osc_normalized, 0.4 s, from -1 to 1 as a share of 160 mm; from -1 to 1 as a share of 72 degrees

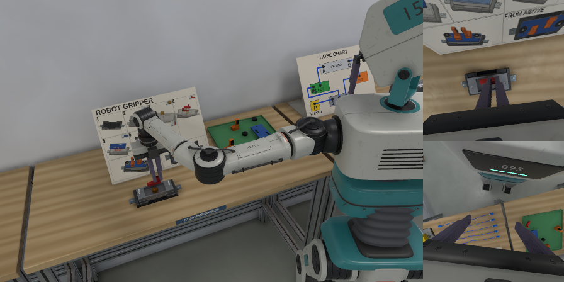R 290 -22 321, 0 0 -100, 0 100 0, 128. L 152 748 66, 0 0 -100, 38 -92 0, 11. Base. Camera -736 478 868, 81 5 -59, 3 -100 -5

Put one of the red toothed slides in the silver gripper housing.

[0.000, 0.000, 0.000, 0.000, 0.000, 0.000, -1.00, -0.004, 0.001, -0.026, 0.000, 0.000, 0.000, 0.99, 0.000, 0.000, 0.000]
